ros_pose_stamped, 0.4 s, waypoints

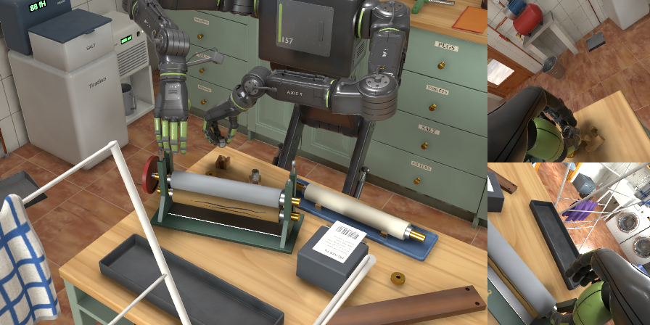R 585 -104 218, 0 0 -100, 88 47 0, 55, tips 15 12 124, 21 82 125, 4 82 125, -13 82 122, -27 85 109. L 375 -111 96, 5 1 -100, -3 100 1, 12, tips 15 -33 124, 21 -59 125, 4 -61 125, -12 -56 122, -27 -58 109. Base. Camera 1567 557 1011, -72 -37 -59, -45 89 0
right_pose: {position: {x: 0.5846, y: -0.1038, z: 0.2177}, orientation: {x: 0.515, y: 0.857, z: -0.002, w: 0.001}}
right_gripper: {position: 0.0553}
right_thumb: {thumb_x: 0.0151, thumb_y: 0.0118, thumb_z: 0.1240}
right_index: {index_x: 0.0207, index_y: 0.0821, index_z: 0.1251}
right_middle: {middle_x: 0.0037, middle_y: 0.0821, middle_z: 0.1250}
right_ring: {ring_x: -0.0127, ring_y: 0.0823, ring_z: 0.1220}
right_little: {little_x: -0.0275, little_y: 0.0848, little_z: 0.1091}
left_pose: {position: {x: 0.3753, y: -0.1106, z: 0.0958}, orientation: {x: -0.014, y: 1.000, z: 0.007, w: 0.027}}
left_gripper: {position: 0.0116}
left_thumb: {thumb_x: 0.0154, thumb_y: -0.0333, thumb_z: 0.1241}
left_index: {index_x: 0.0209, index_y: -0.0589, index_z: 0.1247}
left_middle: {middle_x: 0.0042, middle_y: -0.0610, middle_z: 0.1250}
left_ring: {ring_x: -0.0125, ring_y: -0.0561, ring_z: 0.1217}
left_little: {little_x: -0.0275, little_y: -0.0580, little_z: 0.1088}
base: {forward: 0.0000, left: 0.0000, turn_left: 0.000}

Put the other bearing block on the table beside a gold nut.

right_pose: {position: {x: 0.5841, y: -0.1037, z: 0.2173}, orientation: {x: 0.515, y: 0.857, z: -0.002, w: 0.002}}
right_thumb: {thumb_x: 0.0152, thumb_y: 0.0119, thumb_z: 0.1240}
right_index: {index_x: 0.0207, index_y: 0.0823, index_z: 0.1251}
right_middle: {middle_x: 0.0037, middle_y: 0.0821, middle_z: 0.1249}
right_ring: {ring_x: -0.0127, ring_y: 0.0825, ring_z: 0.1221}
right_little: {little_x: -0.0274, little_y: 0.0850, little_z: 0.1090}
left_pose: {position: {x: 0.3758, y: -0.1105, z: 0.0928}, orientation: {x: -0.014, y: 1.000, z: 0.007, w: 0.022}}
left_gripper: {position: 0.0000}
left_thumb: {thumb_x: 0.0146, thumb_y: -0.0401, thumb_z: 0.1220}
left_index: {index_x: 0.0206, index_y: -0.0559, index_z: 0.1235}
left_middle: {middle_x: 0.0046, middle_y: -0.0547, middle_z: 0.1226}
left_ring: {ring_x: -0.0125, ring_y: -0.0558, ring_z: 0.1217}
left_little: {little_x: -0.0270, little_y: -0.0593, little_z: 0.1087}
base: {forward: -0.0002, left: 0.0004, turn_left: 0.001}
